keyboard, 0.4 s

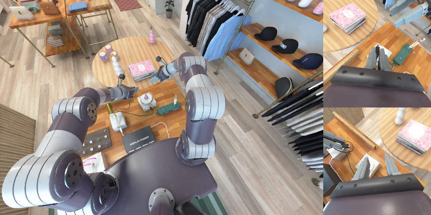R -60 631 611, -72 67 19, 25 0 97, 45. L -176 638 514, 40 64 66, 85 0 -53, 12. Base. Camera 1666, 0 86 51, 100 0 0

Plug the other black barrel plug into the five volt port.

R> s1 L> s1 x12 B -103 1 0.0
